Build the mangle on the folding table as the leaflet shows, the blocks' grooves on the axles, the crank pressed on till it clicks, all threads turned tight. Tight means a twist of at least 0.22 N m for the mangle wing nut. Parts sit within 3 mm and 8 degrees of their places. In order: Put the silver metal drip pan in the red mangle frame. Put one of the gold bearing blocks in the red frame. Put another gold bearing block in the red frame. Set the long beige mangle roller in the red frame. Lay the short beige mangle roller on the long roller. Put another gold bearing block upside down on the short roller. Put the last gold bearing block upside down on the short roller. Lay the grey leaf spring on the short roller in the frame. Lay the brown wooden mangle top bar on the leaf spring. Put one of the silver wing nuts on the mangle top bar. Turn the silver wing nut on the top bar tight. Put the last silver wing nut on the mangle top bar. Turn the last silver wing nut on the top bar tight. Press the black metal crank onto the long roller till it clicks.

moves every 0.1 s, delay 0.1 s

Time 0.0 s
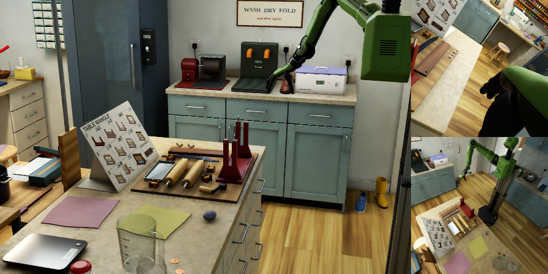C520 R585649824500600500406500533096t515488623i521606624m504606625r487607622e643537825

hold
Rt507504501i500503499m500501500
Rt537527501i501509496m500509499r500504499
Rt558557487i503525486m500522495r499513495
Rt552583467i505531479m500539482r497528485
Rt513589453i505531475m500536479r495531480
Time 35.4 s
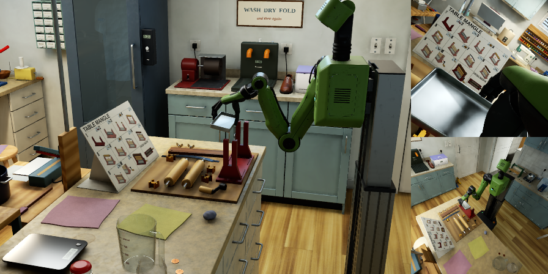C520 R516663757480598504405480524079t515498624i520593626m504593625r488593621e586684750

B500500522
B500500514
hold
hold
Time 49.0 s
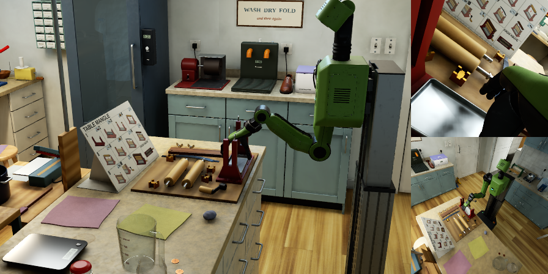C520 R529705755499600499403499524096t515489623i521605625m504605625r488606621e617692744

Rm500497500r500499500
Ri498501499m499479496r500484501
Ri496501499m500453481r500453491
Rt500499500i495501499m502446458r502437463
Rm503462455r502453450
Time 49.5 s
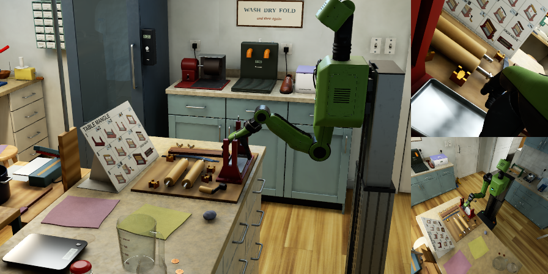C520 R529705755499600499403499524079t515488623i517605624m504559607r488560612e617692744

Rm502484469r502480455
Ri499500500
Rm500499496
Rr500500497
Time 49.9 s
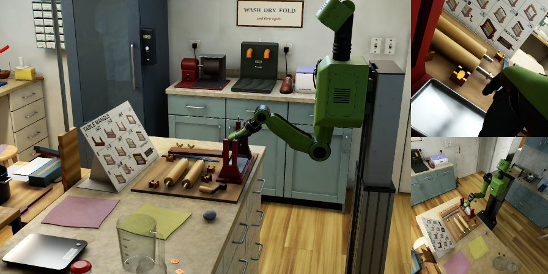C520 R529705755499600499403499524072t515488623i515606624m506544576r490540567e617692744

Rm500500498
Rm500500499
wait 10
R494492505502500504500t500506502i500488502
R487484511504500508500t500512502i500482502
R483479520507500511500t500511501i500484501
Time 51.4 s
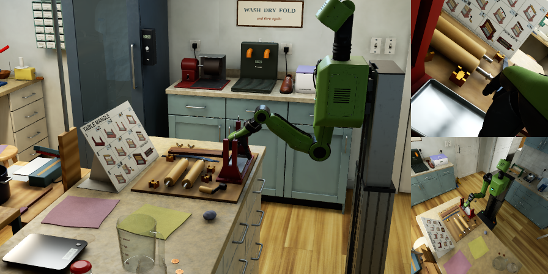C520 R527703757495600501403495524066t515490624i515599625m506544574r490540566e616692746

R481478527509500513500t500511500i500488500
R482477530511499515500t500509499i500489500
R484476529511499516500t500511500i500495500
R485474526510498516500t500512500i500495500
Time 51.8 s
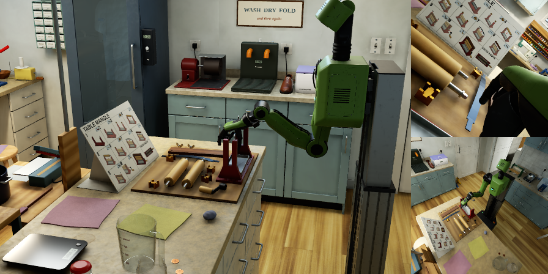C520 R519693768476596515406474521043t515505624i515582625m506544574r490540566e617690757

R486472523510497516500t500504500i500496500
R487471520509497516500t501508500i501488499m500500498r500500498
R488470517508496517500t500503500i500499500m500499500r501500500
R490470513508495517500t500501500i500499500m500500501
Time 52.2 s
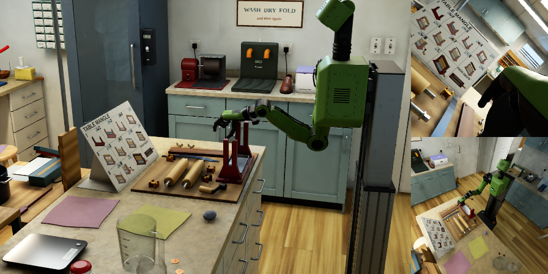C520 R512681778454585526414450513030t515514624i516574625m506544573r490541565e620687769

R492471511508493516500t499500500i499505501m500500501r500500501
R493474510509492515500
R493477509510492513500t500501500i500502500
R494482509510492510500
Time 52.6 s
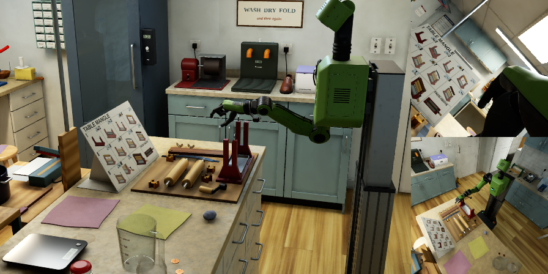C520 R508669783434569530427432497031t515515625i515578626m506544574r490540566e625681781

R495488508510493507500
R496494507509495504500
R497497506507497502500
R498499503504499501500
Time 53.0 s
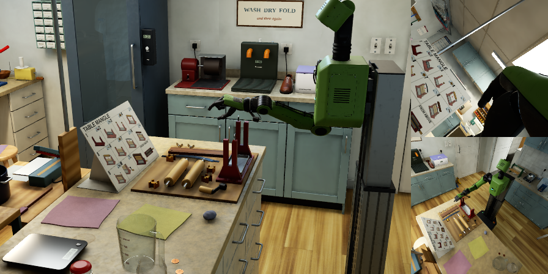C520 R506664786425558532435427481031t515515625i515578626m506544574r490540566e627677787

hold
hold
hold
R500498500
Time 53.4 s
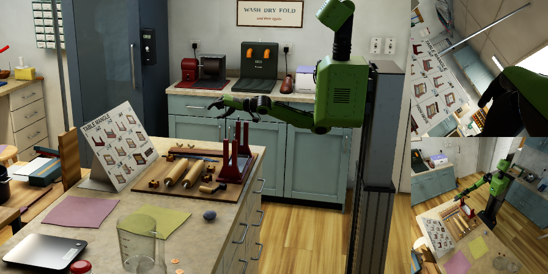C520 R506664787425557533435427479031t515515625i515578626m506544574r490540566e627677787

R500491500e500491501
R500483500e501482501
R500476500e500477501
R500473500e499476502
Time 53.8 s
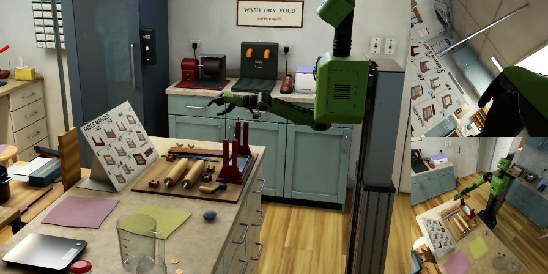C520 R506658787425557533435427479031t515515625i515578626m506544574r490540566e627671788

R500473499e499476502
R500476500e500477500
R500478500e500478499
R500482500e501479498
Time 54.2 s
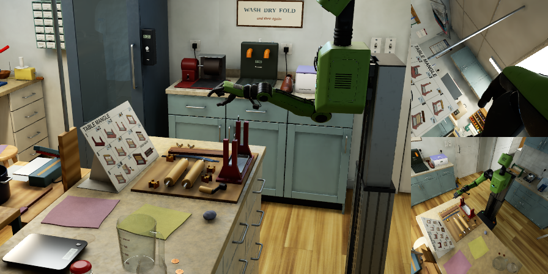C520 R506647787425557533435427479031t515515625i515578626m506544574r490540566e627661788

R500489499e502485497
hold
R499500500
hold
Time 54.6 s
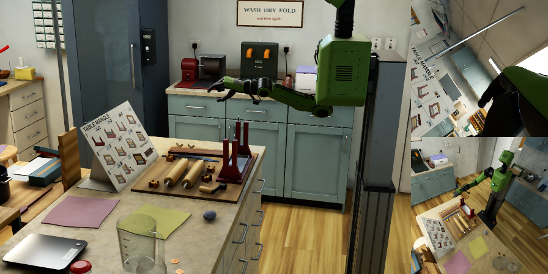C520 R506644787425557533435427479031t515515625i515578625m506544574r490540566e627657787

hold
hold
B500500501
B500500507
B500500516
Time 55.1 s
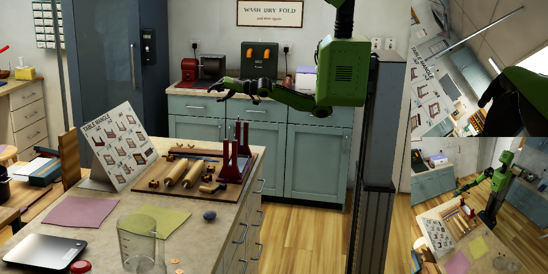C520 R506644787425557533435427479031t515515625i515578625m506544574r490540566e626657787

B500500525
B500500532
R500500499 B500500540
B500500548
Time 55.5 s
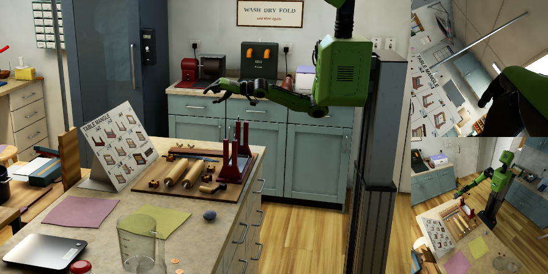C520 R499644777423557527437427474031t515515625i515578625m506544574r490540566e618657787

R500500499 B500500555
B500500560
B500500565
R500499499 B500500571
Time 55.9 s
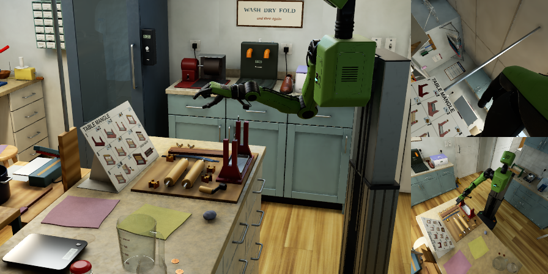C520 R488644754419557514442427464031t515515625i515578625m506544574r490540566e602657783

B500500576
B500500579
R500500499 B500500582
B500500584
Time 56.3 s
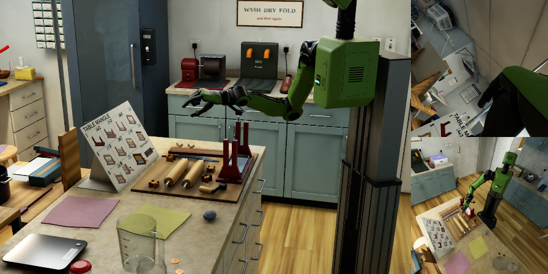C520 R478644720418557496452427452031t515515625i515578625m506544574r490540566e583658773

B500500585
B500500585
B500500586
B500500584
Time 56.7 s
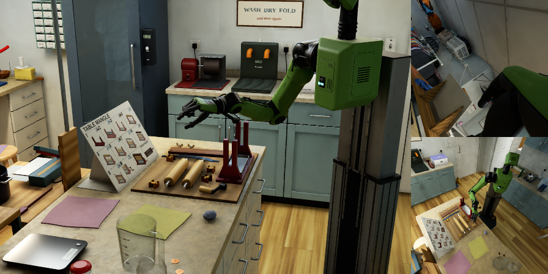C520 R476644681422557476465427441031t515515625i515578625m506544574r490540566e565658759

B500500582
B500500579
B500500576
B500500570
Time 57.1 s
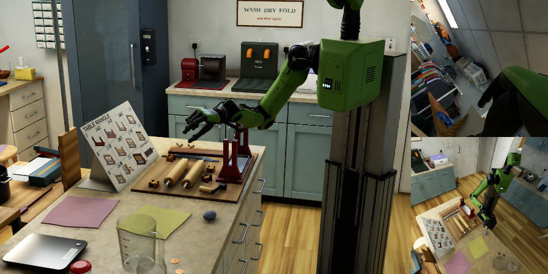C520 R484644645430557458480427435031t515515625i515578626m506544574r490540566e552658742

B500500565
B500500559
B500500553
B500500546
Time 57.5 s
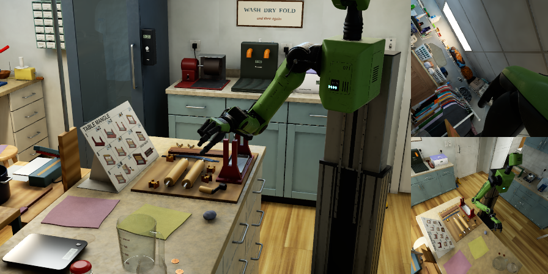C520 R496644618439557445492427432031t515515625i515578625m506544574r490540566e545658727

B500500539
R500500501 B500500531
B500500523
B500500515
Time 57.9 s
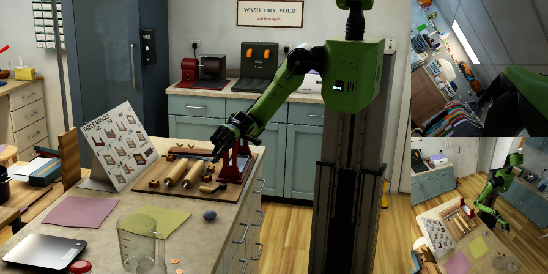C520 R505644604445557439500427432031t515515625i515578625m506544574r490540566e542657719

R499499501
B507500501
B519500499
B533500499
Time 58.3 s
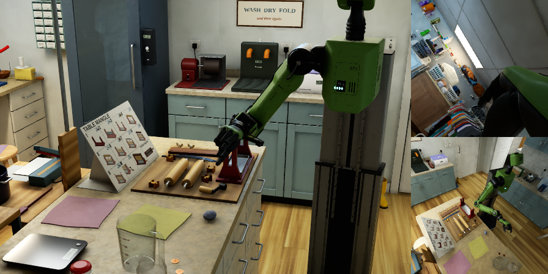C520 R506643601446557438501427432031t515515625i515578626m506544574r490540566e539657715

B545500500
R498503495 B555500500
B561500500
B563500500
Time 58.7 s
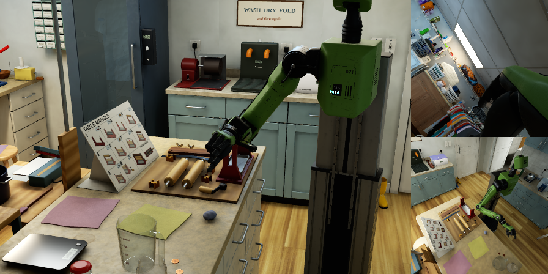C520 R496644583446557438501427432031t515515625i515578625m506544574r490540566e530657695

B560500501
B553500501
B544500500
B531500500
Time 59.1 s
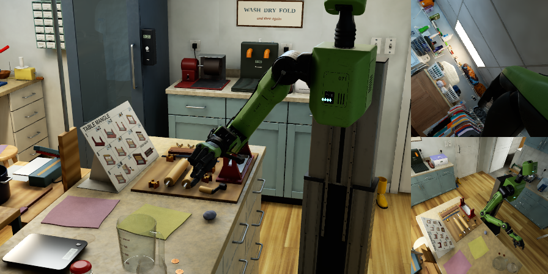C520 R485644560447557438501427431031t515515625i515578625m506544574r490540566e519657675

B516500500
B505500497
B500500489
B499500477
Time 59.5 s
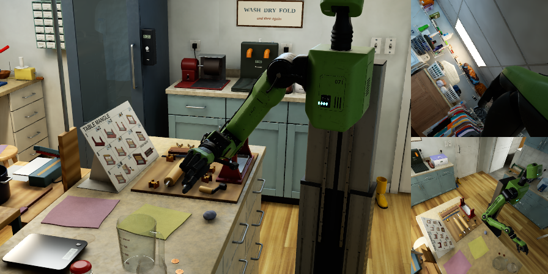C520 R482644556446557438501427432031t515515625i515578625m506544574r490540566e518657672

B499500465
B500500454
R499500500 B500500445
B500500436
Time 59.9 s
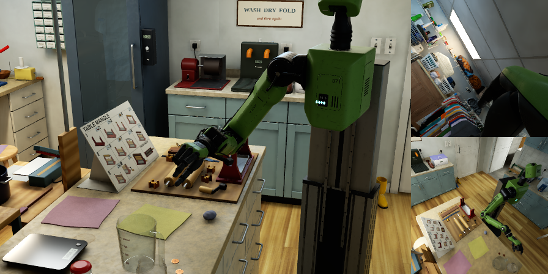C520 R473644570440557445493427432031t515515625i515578626m506544574r490540566e521657683

R500499502 B500500429
B500500424
B500500421
B500500420
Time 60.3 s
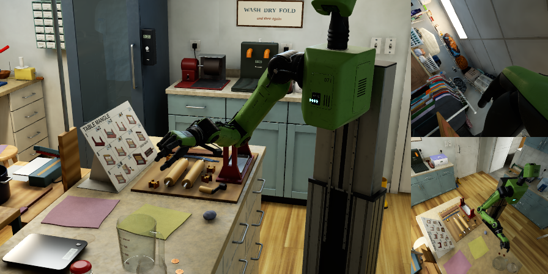C520 R460644601429557458479427435031t515515625i515578626m506544574r490540566e531657702

B500500420
B500500421
B500500424
B500500429
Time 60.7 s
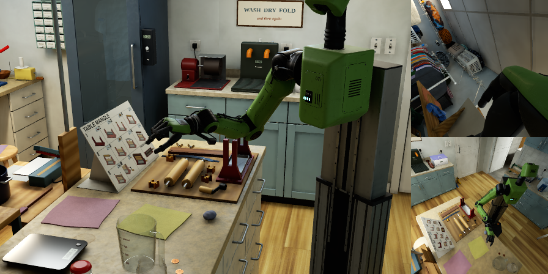C520 R453644637422557476465427441031t515515625i515578625m506544574r490540566e545657718

B500500436
B500500444
R500500499 B500500454
B500500465
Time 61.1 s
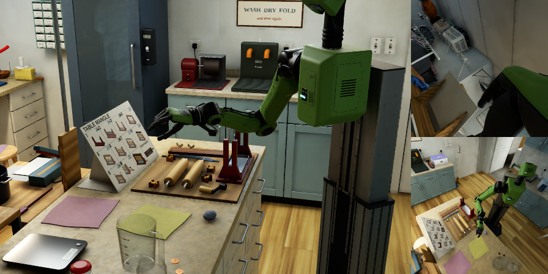C520 R453644665419557490455427449031t515515625i515578626m506544574r490540566e558657728

B500500476
R500500498 B500500488
hold
hold
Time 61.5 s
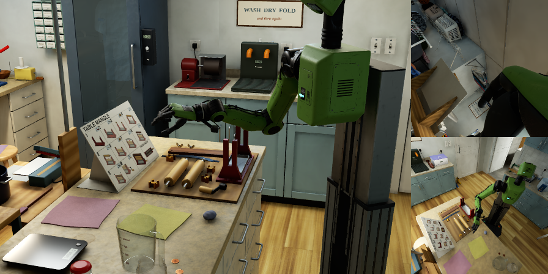C520 R455644674418557495452427452031t515515625i515578625m506544574r490540566e562657729

hold
hold
hold
R500508507503501498500
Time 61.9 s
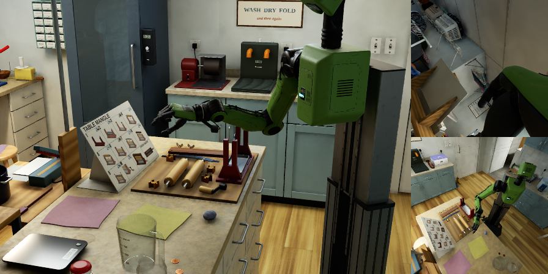C520 R454644674418557495452427452031t515515625i515578625m506544574r490540566e562657729

R499517515506502496500
R497524525510503494500
R496529533512503493500
R495530538514502494500
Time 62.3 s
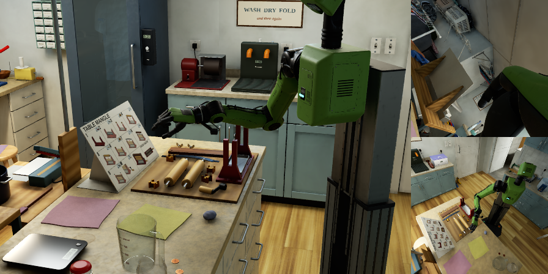C520 R454653684423563506445438445031t515515625i515578625m506544574r490540566e563652737

R494528541515502495500
R493526542516501496500
R493525543516500497500
R494524544516499497500
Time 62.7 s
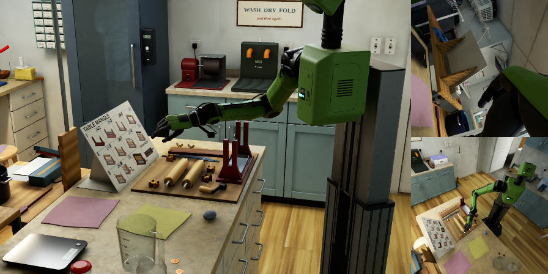C520 R451665702427565521441455433031t515515625i515578625m506544574r490540566e563642747

R497524545515498497500
R501524545515496497500
R504525544515494496500
R509525543514493496500e502473517
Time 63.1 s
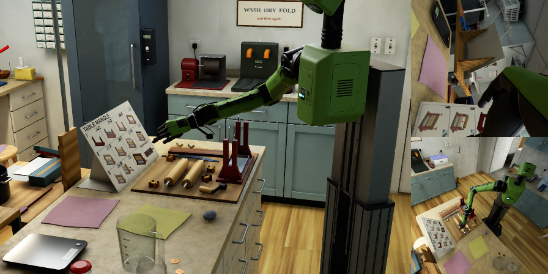C520 R451675722428562531443474422031t515515625i515578625m506544574r490540566e563631756

R514525542513491495500
R520524539512489494500
R524524533510487493500
R526521527507486492500
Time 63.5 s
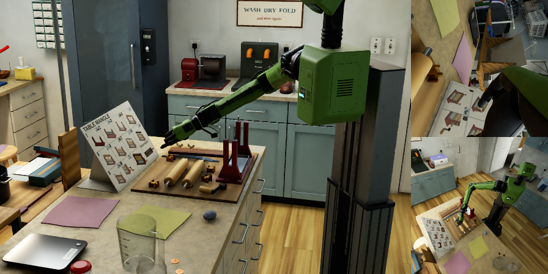C520 R459686738428563530456493411031t515515625i515578625m506544574r490540566e564619761

R530520522505486490500
R534520517503487489500
R537519512501487488500
R541520509499488487500
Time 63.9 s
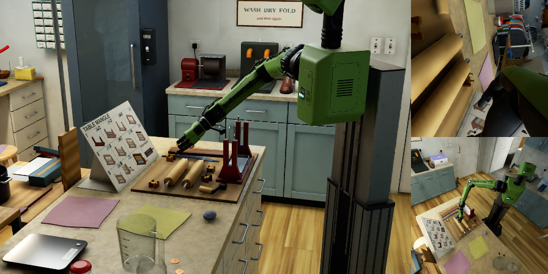C520 R473695745433572520474502403031t515515625i515578625m506544574r490540566e563609764

R545520506497490487500
R546520503495494487500
R545518502494496487500
R541516501495498489500
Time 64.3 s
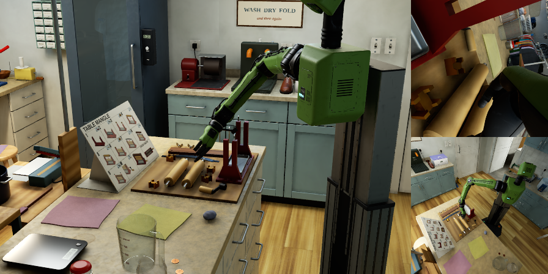C520 R492704746446584508485499401031t515515625i515578626m506544574r490540566e564605766

R535513500495500491500
R528510500496501492500
R520507500497501494500
R510503499
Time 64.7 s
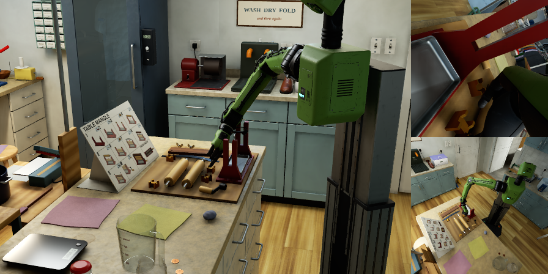C520 R505708746455589503484495401031t515515625i515578625m506544574r490540566e567605766

R503501500
hold
R500500500
hold
hold
R500500500
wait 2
R498503500501501502500
R497505500502502505500
